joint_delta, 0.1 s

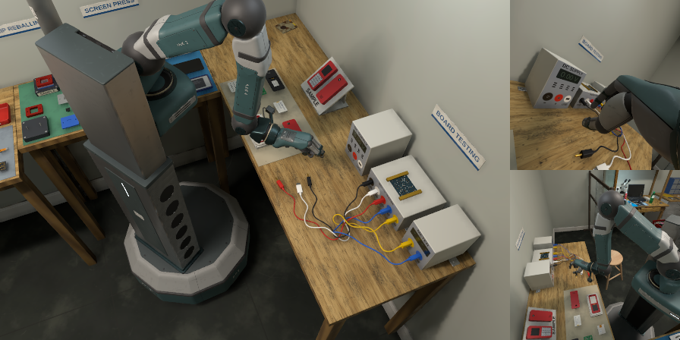R joints 73 52 136 -81 14, 229 -461 898, 31 -52 -80, 6 -83 56, 13, tips 15 27 125, 16 66 125, 6 44 74. Torso joints 692. Base. Camera -466 -771 1908, 44 35 -83, 59 -81 -2

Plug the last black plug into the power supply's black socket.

R504481500543364501t500500500i500500500m500500500 B500500500
